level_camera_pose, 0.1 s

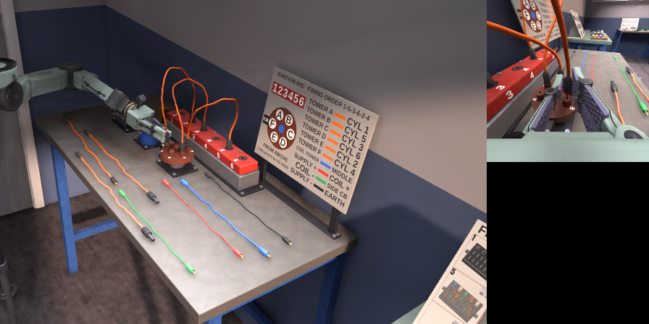R -218 782 1530, 77 17 -62, -63 0 -78, 14. Base. Camera 909, 3 50 87, 100 -7 0
R446696633577517438437500422014 B500500500

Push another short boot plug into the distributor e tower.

R446697633577517438437500422000
